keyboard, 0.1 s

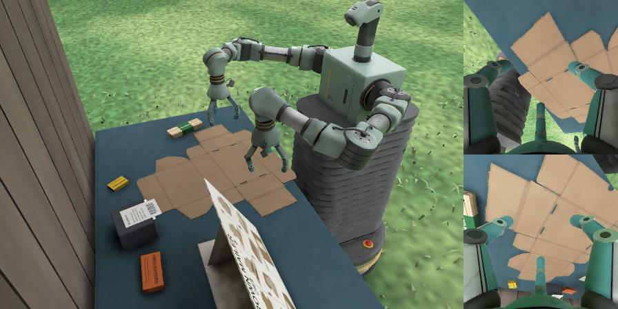R -68 722 1209, 5 99 -9, 40 -10 -91, 103, tips 0 -57 147, 52 30 147, -52 30 147. L 96 698 869, 9 99 7, -92 10 -37, 104, tips 0 57 147, 53 -30 147, -53 -31 147. Base. Camera 853, -2 61 79, 100 3 0

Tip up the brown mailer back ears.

R> a7 f5 s2 x7 thumb 0 1 0 index -1 -1 0 middle 2 -1 0 L> a6 f6 s1 q6 x11 thumb 0 -1 0 index -1 1 0 middle 1 1 0
